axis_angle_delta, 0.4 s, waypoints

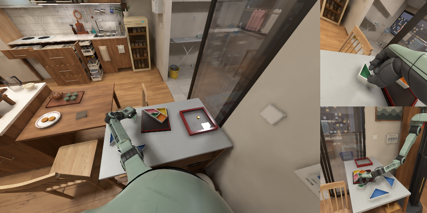R 671 400 68, 28 -9 -96, 90 -32 29, 15, tips 19 39 149, 30 73 150, 8 73 150, -13 49 80. Base. Camera 109 17 848, 68 14 -72, 20 -98 0

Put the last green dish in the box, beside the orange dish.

position: -0.1 0.5 0.1; rotation: 0.30 0.06 -0.95 1.6; gripper: 1.5; thumb: 0.0 0.0 0.0; index: 0.0 0.0 0.0; middle: 0.0 0.0 0.0; ring: 0.0 0.0 -0.1
base: 0.0 0.0 0.0
